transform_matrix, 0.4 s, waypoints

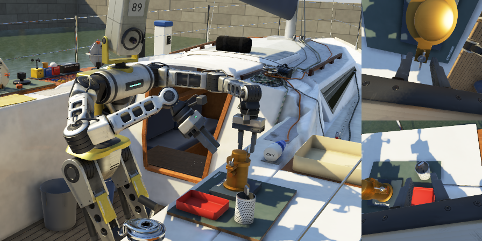R 572 -222 1039, 72 19 -67, 26 -97 0, 36. L 567 79 949, 0 0 -100, -100 -2 0, 36. Base. Camera 1106 -1401 1485, -47 84 -27, 87 50 5
right matrix: 0.647 0.260 0.716 0.572 0.174 -0.966 0.194 -0.222 0.742 -0.001 -0.670 1.039; gripper: 0.036
left matrix: 0.020 -1.000 -0.003 0.567 -1.000 -0.020 0.001 0.079 -0.001 0.003 -1.000 0.949; gripper: 0.036
base: 0.000 0.000 0.000

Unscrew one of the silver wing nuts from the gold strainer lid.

left matrix: 0.020 -1.000 -0.002 0.567 -1.000 -0.020 0.001 0.079 -0.001 0.002 -1.000 0.940
